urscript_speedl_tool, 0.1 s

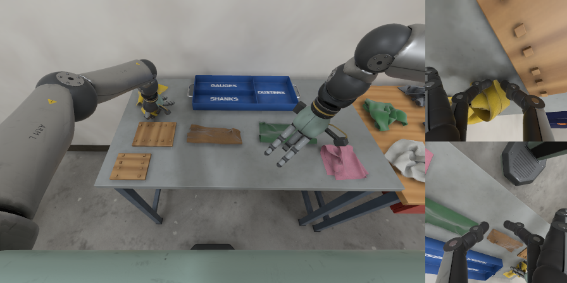R 247 467 323, -16 99 0, -75 -13 -65, 25, tips 0 -22 145, 23 101 131, 0 21 146, -23 103 129. L -282 648 627, -17 95 27, -60 12 -79, 14, tips 0 17 145, 23 -101 131, 0 -15 147, -23 -98 133. Base. Head 0 54. Camera 669, 0 81 58, 100 0 0

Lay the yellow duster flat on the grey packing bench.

speedl(in_tool([0.000, 0.000, 0.000, 0.00, 0.00, 0.00]), a=5) # right
rq_move(203) # right
set_thumb([0.000, 0.000, 0.000]) # right
set_index([0.000, 0.000, 0.000]) # right
set_middle([0.000, 0.000, 0.000]) # right
set_ring([0.000, 0.000, 0.000]) # right
speedl(in_tool([0.000, 0.000, 0.000, 0.00, 0.00, 0.00]), a=5) # left
rq_move(239) # left
set_thumb([0.000, -0.031, -0.010]) # left
set_index([0.000, 0.000, 0.000]) # left
set_middle([0.000, 0.047, -0.016]) # left
set_ring([0.000, 0.000, 0.000]) # left
set_base([0.000, 0.000, 0.00])
set_head([0.00, 0.00])
